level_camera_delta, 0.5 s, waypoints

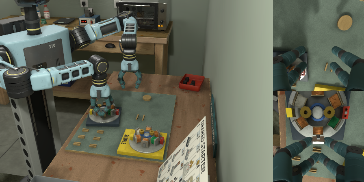R -159 641 1045, 0 100 1, 100 0 -2, 18, tips 19 -17 130, 19 17 130, -19 5 130, -19 -4 131. L -37 603 1230, 0 100 0, 100 0 0, 49, tips 18 33 131, 19 -32 131, -19 -33 131, -19 33 131. Base. Camera 733, 0 46 89, 100 1 0

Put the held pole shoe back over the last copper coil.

R500513500500499500485t499530484i499457467m500462465r500540462 L500500500500500500501i500500500m500500500r500501500 B500500500
